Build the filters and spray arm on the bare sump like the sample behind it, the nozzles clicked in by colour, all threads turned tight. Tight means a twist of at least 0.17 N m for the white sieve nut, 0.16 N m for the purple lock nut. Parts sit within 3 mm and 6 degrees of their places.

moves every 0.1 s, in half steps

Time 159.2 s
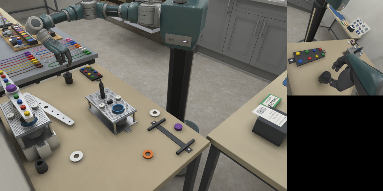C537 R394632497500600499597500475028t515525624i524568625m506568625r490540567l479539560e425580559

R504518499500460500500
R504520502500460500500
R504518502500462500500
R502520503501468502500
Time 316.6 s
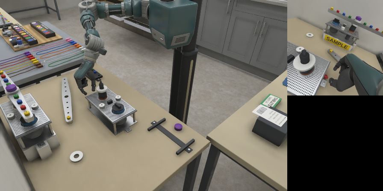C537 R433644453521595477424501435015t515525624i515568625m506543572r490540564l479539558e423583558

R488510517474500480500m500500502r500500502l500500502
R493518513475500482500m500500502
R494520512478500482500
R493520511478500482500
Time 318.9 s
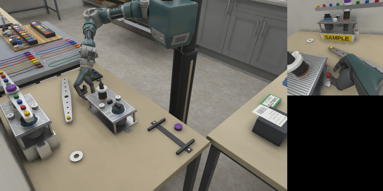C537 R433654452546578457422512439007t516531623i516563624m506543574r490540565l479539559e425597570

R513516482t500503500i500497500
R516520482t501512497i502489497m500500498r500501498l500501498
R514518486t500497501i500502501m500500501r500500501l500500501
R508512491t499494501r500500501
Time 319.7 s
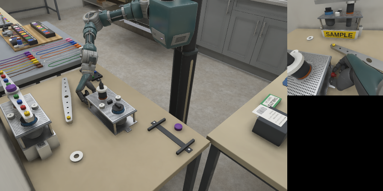C537 R435658449547578458422515440010t515528624i516562625m507543574r490540566l479539559e425600565

Rt500501500i498506501
Ri498507501
Rt500503500i499502501
Rt500505500i500498501
R502504499t500505500
Rt500505500i500497501
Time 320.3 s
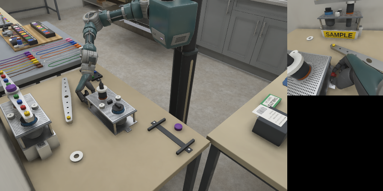C537 R435658448547578458422516440005t515532625i516560625m507543574r490540566l479539559e425600565

Rt499500500i500496500
Rt500504499i500497499m500500499r500500499
Rt500509497i501493497m500500497r500500497l500500498
Rt501510497
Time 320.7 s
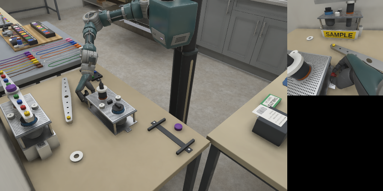C537 R435658448547578459422516440003t516532624i516558625m507544573r490540565l479539558e425600564

Rt500510497i501493497m500500497r500500497l501500497
Rm500500497r500500497
R503500500i501492498m500500497r500500497l501500498
R503498500m500500497r500500497l500500498
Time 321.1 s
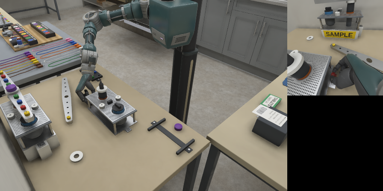C537 R435658448548578459422516440003t516533624i516558625m507544569r490540561l479539556e425600564

R500494503
R498488507t500506499i501495499m500500497r500500497l500500498
R494484512t501504499i501496499r499501498l500501498e496480511
R492484519r499502499l500501499
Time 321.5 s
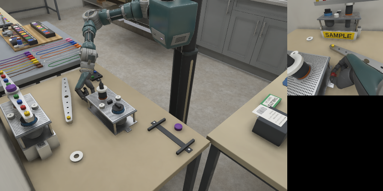C537 R434656450547578459422516440003t515533624i516559626m507544566r490540559l479540553e424598566

R495488529500500503500m500500501r499502501l500501501
R501494540497500505500t500505499
R503500549495500507500
R504500550495500507500
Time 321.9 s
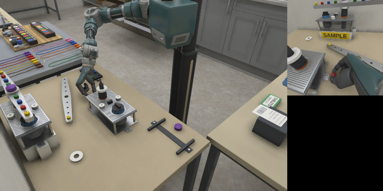C537 R433655459544578457421512440003t515533624i516558626m507544567r490542560l478541554e425597575

R505498547495500507500
R503500546495500507500
R502500547495500507500
R503500549495500507500
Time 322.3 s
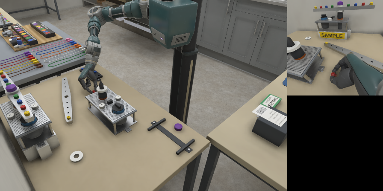C537 R433655469541579454421506440003t515533625i516558626m507544567r490542560l478541554e428598586

R505500547493500508500
R505500545495500507500e517496548
R504500527498500504500
hold
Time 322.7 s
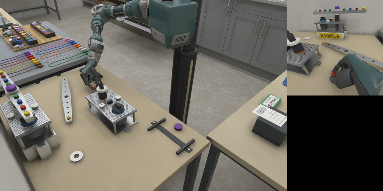C537 R433655477537579451420501440003t515533625i516558626m507544567r490542560l478541554e431598595

hold
hold
R503498500t502505499m500500501r500499501
hold
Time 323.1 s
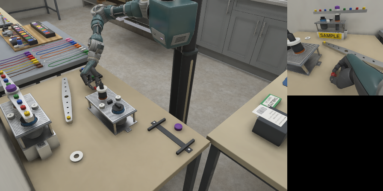C537 R433655476538579452420501440003t515533625i516558626m507544568r490541560l478541554e431598595

R503502500
R502510499
R503516498
R504514499
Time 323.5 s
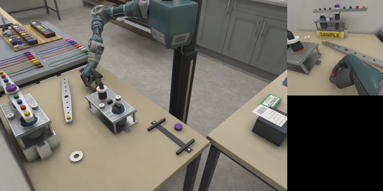C537 R434657476538579452420501440003t516533625i516558626m507544568r490541561l478541554e431599595

R503510500
hold
R502500499
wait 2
Rt500503499i500498499
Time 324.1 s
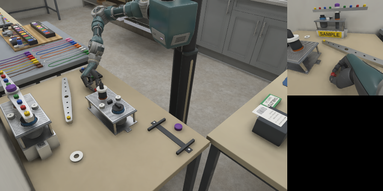C537 R433658476538579452420501440003t516533625i516558626m507544568r490541561l478541554e431600595

Rt500501500i500500501
Rt500499500i500501500
Rt500498500i500501500
Rt500497500i500502499
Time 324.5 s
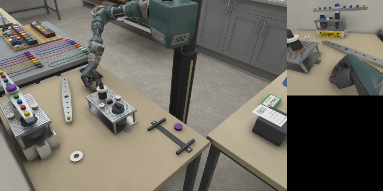C537 R433658476538579452420501440005t516531625i516560626m507544568r490541561l478541554e431600595

Rt500497500i500503500
Rt499494500i499507500m500500502r500500502l500500502
Rt499496500r500499503l500498503
hold
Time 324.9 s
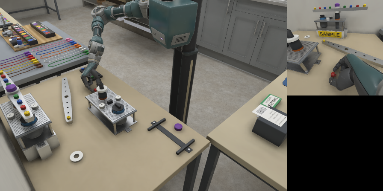C537 R433658476538579452420501440013t516526625i516566626m507544570r490541562l478540556e431600595

Rm499500502r500500502l501499503
Rm499500502r500500502
Rr500500502
Rm500500502l500500501
Rm500500502r500500501
hold
R503498500
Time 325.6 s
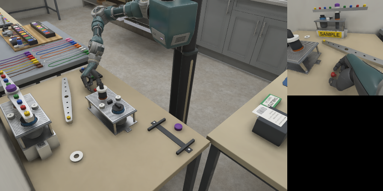C537 R433658476538579452420501440015t515526625i515567626m506544573r490540566l478539560e431600595

R503490500m500500501
R502476499
R503470498505500506500
R505478496516498513500
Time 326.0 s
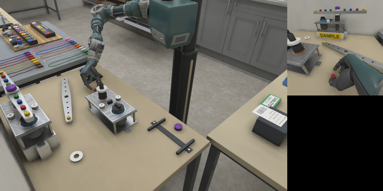C537 R433654477536580453420501440015t515526625i515567626m506544574r490540566l478539560e431598595

R506488495526496520500
R505492493530496522500
R505492493531498523500e477468449
R506492495530498525500
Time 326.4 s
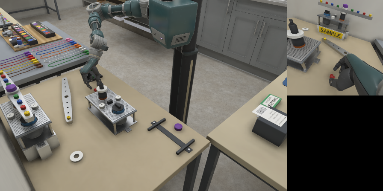C537 R433652476522594473421501438015t515526625i515567626m506544574r490540566l478539560e427593587

R508490494530496525500
R508492494530496525500
R505492493530498525500
R506494495530498525500
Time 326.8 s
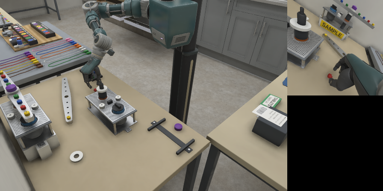C537 R434651476506600493422500437015t515526625i515567626m506544574r490540566l478539560e424588574

R506494495531498523500e491468431
R508494494531496523500
R507494492530496525500
R508494494528498526500
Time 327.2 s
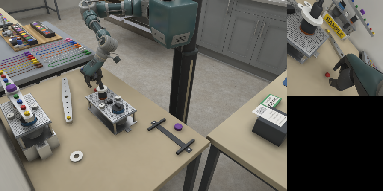C537 R434650476488598515424501435015t515526625i515567626m506544574r490540566l478539560e423582559

R508494494528498526500
R508496494530496525500
R507498492530496525500
R509500493528498526500
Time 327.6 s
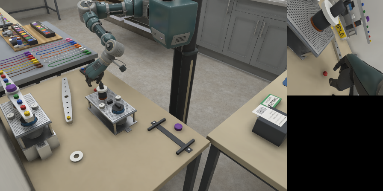C537 R434649475473591532425501434015t515526625i515567626m506544574r490540566l478539560e425580544

R509500493528498526500e523488423
R511502491528498526500e526488423
R508504491526498523500
R508510494523498520500
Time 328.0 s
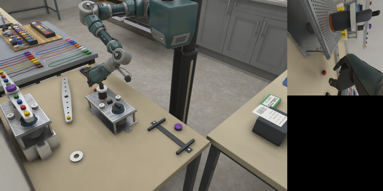C537 R435649474456575549426500433015t515526625i515567626m506544574r490540566l478539560e429578529

R505512496516498513500
hold
hold
hold
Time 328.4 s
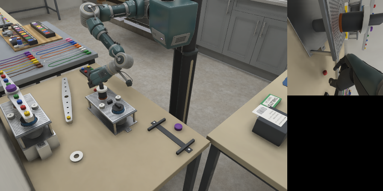C537 R436650474453571553426500433015t515526625i515567626m506544574r490540566l478539560e432579525

hold
R503512500501504502500
R501526502501508502500
R501532502500510500500
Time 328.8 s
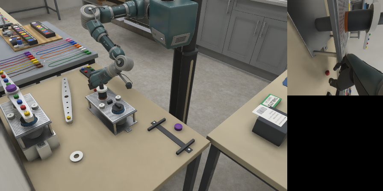C537 R435654474454570555424500435015t515526625i515567626m506544574r490540566l478539560e432581524

R500530500
R503526500500504500500
R503518500
R503510500
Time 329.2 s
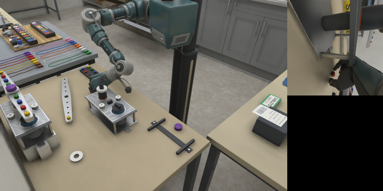C537 R435659475456570556422501438015t515526625i515567626m506544574r490540566l478539560e433585523

R502502499
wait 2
Rt500506500i500494500
hold
Rt500506500i501493500
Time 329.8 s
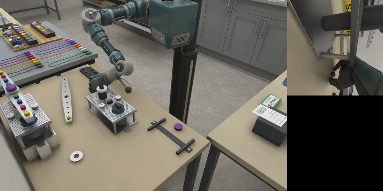C537 R435659474456570556422500438009t515529625i515564626m506544574r490540566l478539560e433586523

Rt500506499i501492499
Rt500506499i501492499
Rt500505500i501492500
Rt500504499i501494498
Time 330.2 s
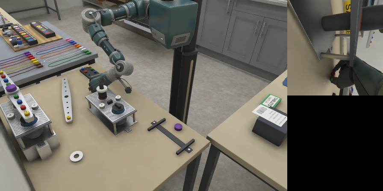C537 R436659474456570556422500437004t515533625i515560627m506544574r490540566l478539560e433585523

Rt501508497i502491496m500500497r500500497l501501498
Rt501509497i502490496
Rt501512497i502489497m500500497r500500497l501500497
Rt501511497m500500497r500500497l501500498
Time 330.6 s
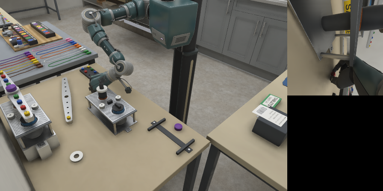C537 R435659474456570556422500437003t515533624i516559626m506544572r490540563l479540557e433585523

Rm500500497l500500498
Rm500500497r500500497l500500498
R501496502
R501484502t501510497m500500497r500501497l500501498
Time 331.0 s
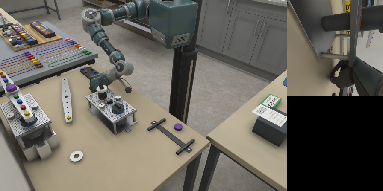C537 R436658474456570556422501437003t515534625i516559626m506544568r490540560l479540555e433585523

R501474504495498497500t501509498i501490497m500500497l500501498e491478515
R500470513484496487500t501506499i501492498m500500497e478470543
R499474524477494480500i501493498m500500499r500501500
R496480531471492477500t501507498m500500501r500501501l500500501
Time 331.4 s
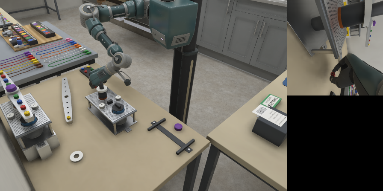C537 R435653476460579547424500435004t515533625i516559626m506544565r490541558l478541553e429580531

R498486532472492474500m500500502
R496490534472492474500
R497492535472492474500
R497494535473492473500
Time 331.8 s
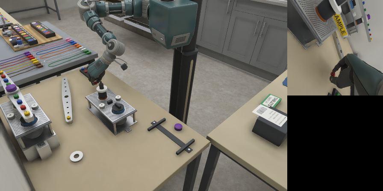C537 R435652483474592527428500431003t515533625i516559626m506544567r490542559l478541554e423579554

R497496535473492473500e498500617
R496498534473492473500
R496498534473492473500
R496498534475492472500
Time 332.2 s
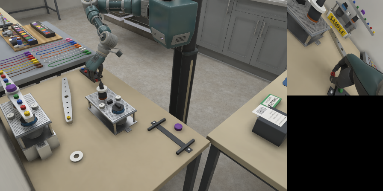C537 R434651489492599508432500426004t515533625i516559626m506544567r490542559l478541554e424580578

R497498535475492472500
R497500535476492470500
R496502534476492470500
R495500532476492470500
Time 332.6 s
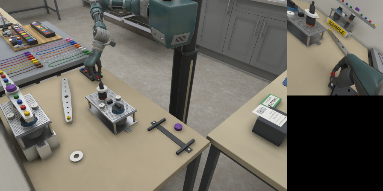C537 R434651496512599491437501422004t515533625i516559626m506544567r490542559l478541554e431582599

R496502534476492470500
R496500534476492470500
R495500532478492469500
R495502529479494471500
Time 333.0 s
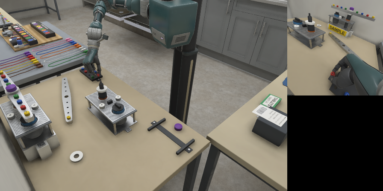C537 R433651503534591477442501418003t515533625i516559626m506544567r490542559l478541554e438581612

R495502529479494471500e529520536
R496502531479492471500e533542538
R498504530479492471500
R500508523483492475500
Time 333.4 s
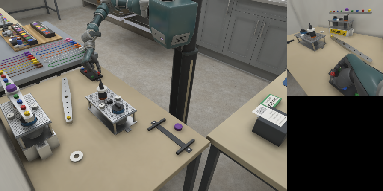C537 R432652509553578467447501415003t515533625i516559626m506544567r490542559l478541554e444587619

R501510514488494482500
R502506506
hold
R504498499500500500500
